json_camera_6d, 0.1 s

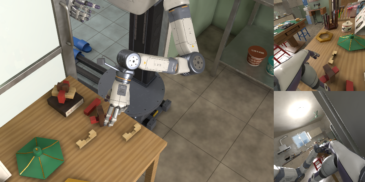R -186 -347 1331, 93 36 -5, -21 43 -88, 96, tips 15 -12 123, 21 106 124, 4 106 125, -13 107 122, -28 104 102. L -117 78 1223, -43 62 66, -11 -76 64, 96, tips 15 12 123, 24 -106 124, 6 -106 125, -10 -41 66, -21 -39 59. Camera 1089, 5 -64 -77
{"right": {"position": [-0.186, -0.347, 1.331], "rotation": [0.291, -0.829, -0.478, -0.212, 0.431, -0.877], "gripper": 0.096, "thumb": [0.015, -0.012, 0.123], "index": [0.021, 0.106, 0.124], "middle": [0.004, 0.106, 0.125], "ring": [-0.013, 0.107, 0.122], "little": [-0.028, 0.104, 0.102]}, "left": {"position": [-0.117, 0.078, 1.223], "rotation": [-0.897, -0.205, -0.391, -0.106, -0.760, 0.641], "gripper": 0.096, "thumb": [0.015, 0.012, 0.123], "index": [0.024, -0.106, 0.124], "middle": [0.006, -0.106, 0.125], "ring": [-0.010, -0.041, 0.066], "little": [-0.021, -0.039, 0.059]}}

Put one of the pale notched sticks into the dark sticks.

{"right": {"position": [-0.186, -0.347, 1.331], "rotation": [0.292, -0.829, -0.478, -0.212, 0.431, -0.877], "gripper": 0.096, "thumb": [0.015, -0.012, 0.123], "index": [0.021, 0.106, 0.124], "middle": [0.004, 0.106, 0.125], "ring": [-0.013, 0.107, 0.122], "little": [-0.028, 0.104, 0.102]}, "left": {"position": [-0.097, 0.092, 1.225], "rotation": [-0.909, -0.318, -0.269, 0.068, -0.751, 0.657], "gripper": 0.096, "thumb": [0.015, 0.012, 0.123], "index": [0.023, -0.105, 0.125], "middle": [0.006, -0.107, 0.125], "ring": [-0.010, -0.041, 0.065], "little": [-0.021, -0.039, 0.059]}}
